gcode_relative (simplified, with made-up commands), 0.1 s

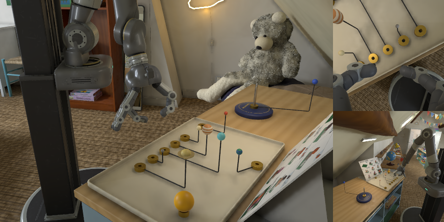R 311 -349 833, 23 -31 -92, -96 -21 -17, 42, tips 0 -34 158, 30 124 157, 0 31 160, -30 125 157. Base. Camera 238 -1188 1207, 12 92 -38, 99 -13 0

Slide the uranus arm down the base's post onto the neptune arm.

G91 G1 X3.2 Y-4.2 Z-10.2 A2.2 B1.7 C0.1 S41.7
